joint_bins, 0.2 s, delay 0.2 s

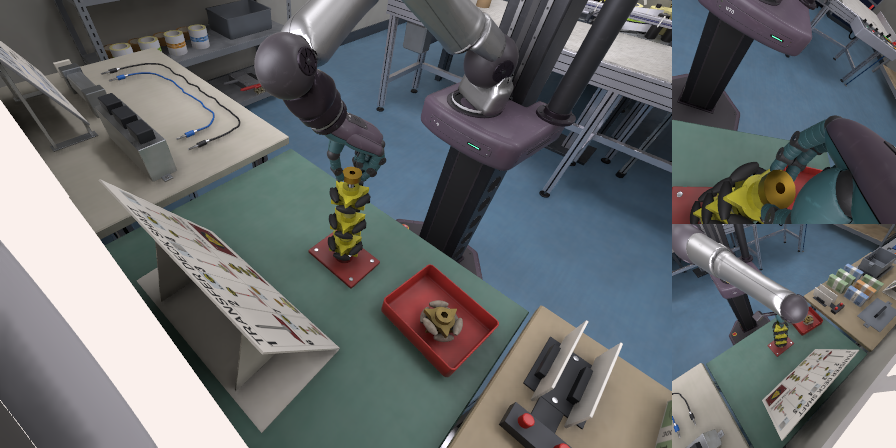R joints 24 54 55 66 -16 104 -133, 519 62 258, 0 -1 -100, -94 34 0, 27, tips 16 24 124, 24 66 126, 7 65 125, -10 43 56, -22 42 51. Torso joints 697. Camera 852 410 655, -44 -51 -74, -79 61 4

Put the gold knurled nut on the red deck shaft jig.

128 129 127 128 127 127 127 30 129 134 125 128 124 126 128 125 127 128 128 128 128 128 128 128
